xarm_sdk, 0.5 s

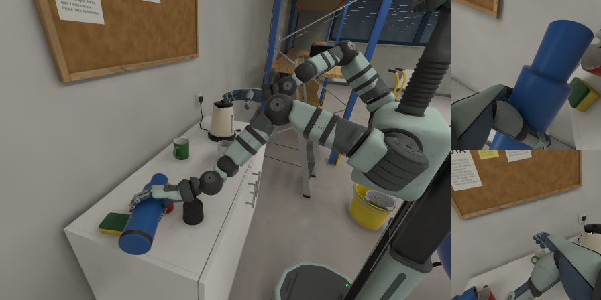R 564 134 363, 33 83 -45, 93 -37 0, 81, tips 13 -31 89, 18 110 89, 3 111 91, -11 111 88. L 589 528 131, 31 57 -76, -64 -47 -61, 70, tips 14 4 105, 18 -81 106, 4 -77 106, -10 -77 103. Camera 174 779 589, 47 -74 -49, -83 -56 5
right.set_servo_cartesian([564.0, 134.4, 363.2, -179.9, -63.1, 68.2])
right.set_gripper_position(850)
right.move_thumb(12.9, -31.1, 88.8)
right.move_index(17.7, 110.5, 89.3)
right.move_middle(3.2, 110.9, 91.3)
right.move_ring(-10.7, 111.1, 88.0)
left.set_servo_cartesian([588.8, 527.7, 131.3, -141.2, 12.9, -43.6])
left.set_gripper_position(738)
left.move_thumb(13.6, 3.7, 104.5)
left.move_index(17.7, -81.4, 106.4)
left.move_middle(3.5, -76.5, 106.4)
left.move_ring(-10.2, -77.2, 103.0)

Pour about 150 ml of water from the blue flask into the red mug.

right.set_servo_cartesian([563.5, 134.2, 363.4, -179.9, -63.1, 68.3])
right.move_thumb(12.6, -31.0, 89.0)
right.move_index(17.7, 111.4, 88.8)
right.move_middle(3.2, 110.3, 91.6)
right.move_ring(-10.6, 111.2, 87.9)
left.set_servo_cartesian([587.9, 527.3, 132.3, -141.2, 13.1, -43.6])
left.set_gripper_position(581)
left.move_thumb(11.4, -34.3, 103.6)
left.move_index(18.6, -63.5, 108.2)
left.move_middle(3.7, -60.0, 103.4)
left.move_ring(-10.5, -67.6, 102.9)
